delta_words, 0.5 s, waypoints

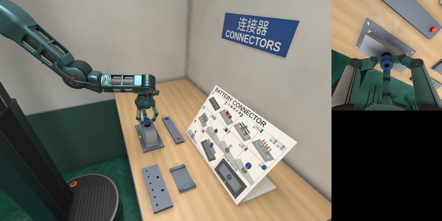R -108 522 681, -1 100 -1, 38 -1 -93, 27, tips 0 -21 152, 19 11 151, -19 11 151. Base. Camera 1432, -1 56 83, 100 2 0

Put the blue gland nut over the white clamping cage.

R down 1 near 1 cw 65 close 15t500511496i487492494m513492494 B500500500
